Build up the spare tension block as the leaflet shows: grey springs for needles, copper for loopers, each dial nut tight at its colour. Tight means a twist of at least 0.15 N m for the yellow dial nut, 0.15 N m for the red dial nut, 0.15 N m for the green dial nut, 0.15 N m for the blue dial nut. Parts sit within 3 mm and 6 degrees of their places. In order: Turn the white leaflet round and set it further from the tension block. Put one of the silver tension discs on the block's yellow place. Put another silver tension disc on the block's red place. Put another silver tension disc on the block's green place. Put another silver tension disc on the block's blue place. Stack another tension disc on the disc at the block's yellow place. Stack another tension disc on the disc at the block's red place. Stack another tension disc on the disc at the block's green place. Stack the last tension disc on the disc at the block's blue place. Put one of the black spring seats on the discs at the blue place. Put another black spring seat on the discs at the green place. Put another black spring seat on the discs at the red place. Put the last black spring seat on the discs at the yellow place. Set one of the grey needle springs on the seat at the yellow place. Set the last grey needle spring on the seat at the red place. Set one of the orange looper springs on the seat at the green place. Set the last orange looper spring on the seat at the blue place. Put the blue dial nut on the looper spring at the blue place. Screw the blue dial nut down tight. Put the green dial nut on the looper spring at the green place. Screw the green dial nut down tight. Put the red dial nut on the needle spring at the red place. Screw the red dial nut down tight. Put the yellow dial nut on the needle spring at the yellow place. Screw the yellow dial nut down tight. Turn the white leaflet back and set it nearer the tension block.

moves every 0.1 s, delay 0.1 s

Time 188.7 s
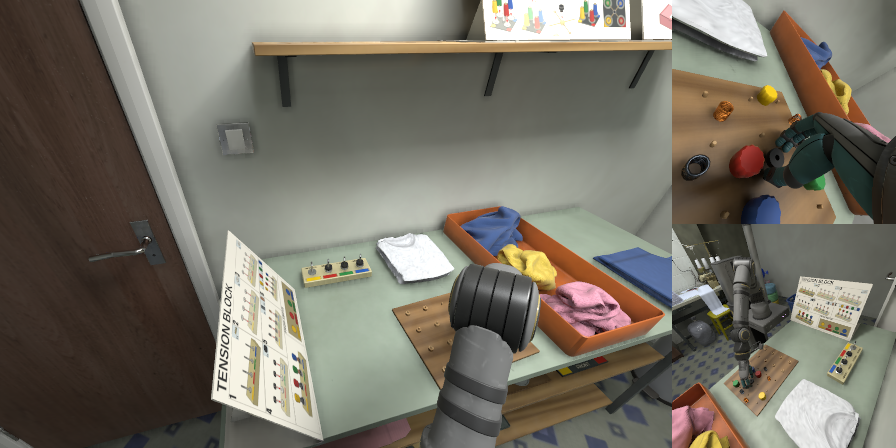C534 R605664377500600500563500578029t513519605i520559606m506561606e549567310

Rt500506500i500494500m500494500
Rt500502499i500498499m500498499
Rt500507498i500497499m499497499
R500501501t501511497i499496499m499496498
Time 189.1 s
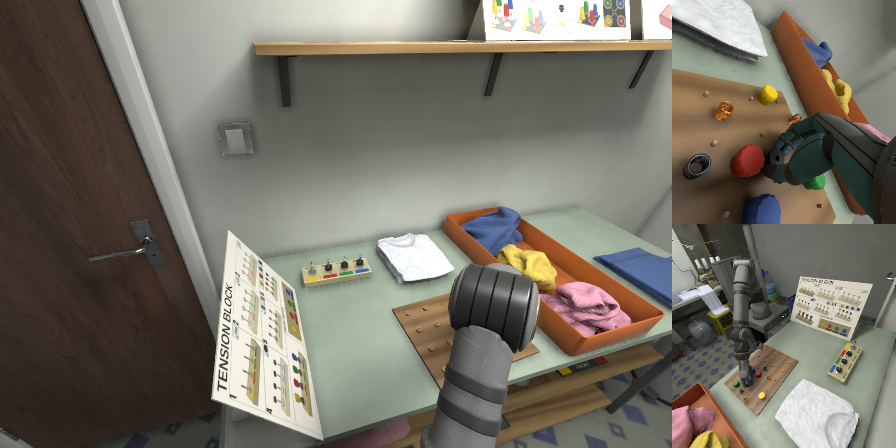C534 R605664377500600500563500578021t513521605i520554605m506555605e549567310

Rt501513497i499495499m500495498
R500497501m500495498
R500491500i499495498
R500482501t501510497
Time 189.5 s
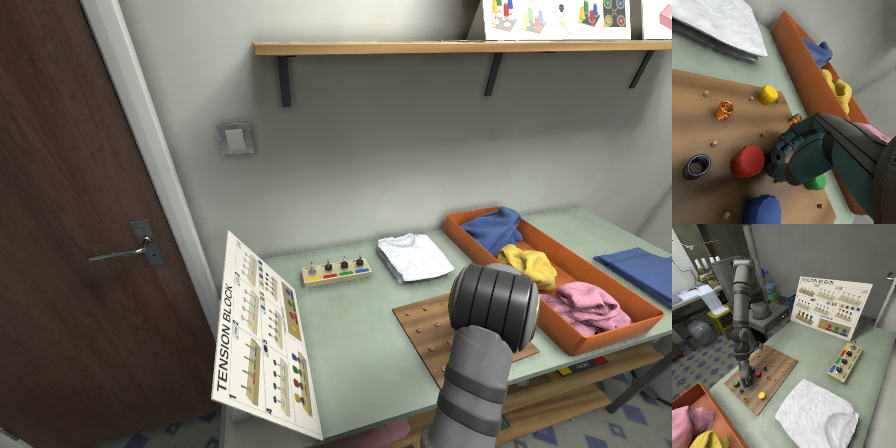C534 R605664377500600500563500578018t513524604i520554605m505554605e549567310

R499473500
R496463502501499500500m500495498
R491456504500496500500
R481452508500493500500
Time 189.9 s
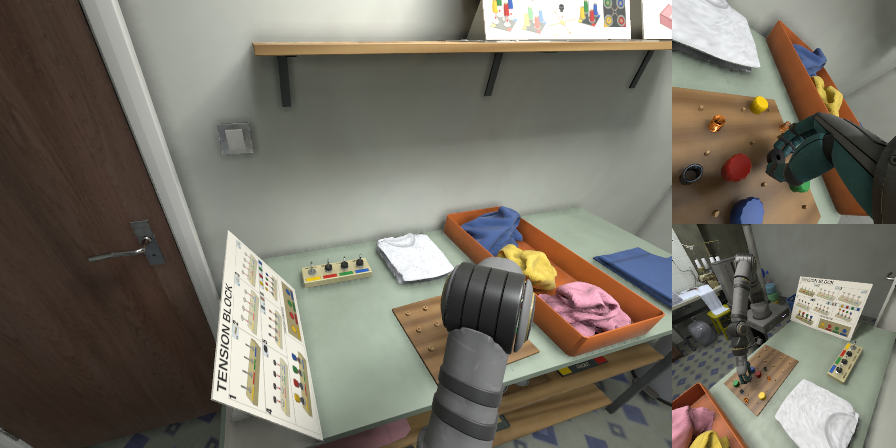C534 R604656377500600500562500578018t513524604i520554605m505554605e546565308

R468453513500491500500
R456461519500490500500
R445473523500489500500
R440485526499489501500
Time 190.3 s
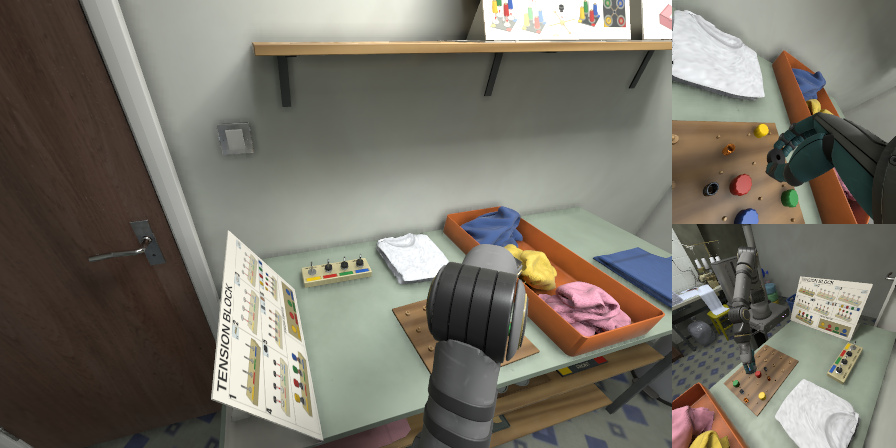C534 R594640382501600500554499584018t513523604i520554605m505554605e539560303

R436493527500489501500
R435498527500489500500
R434500526500489500500t500510498
R434500526500489500500
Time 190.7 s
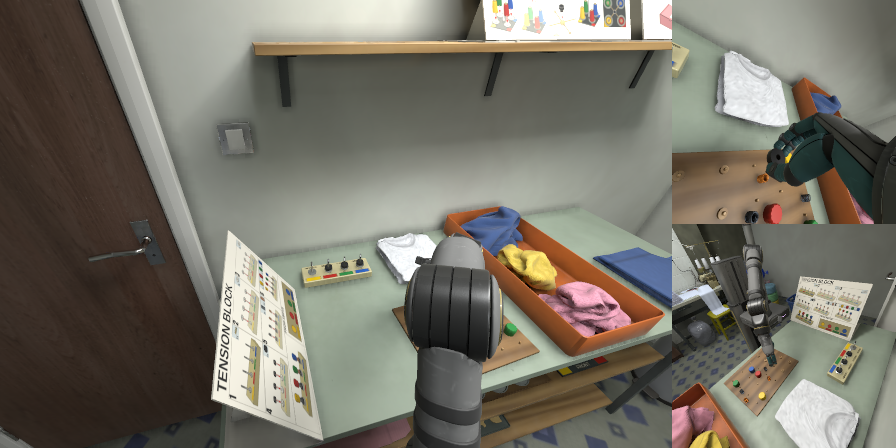C534 R573638391500600500543500590018t513523604i520554605m505554605e532559302

R434500525500490501500
R434500525500490501500
R434500525500489500500
R434500525500489500500
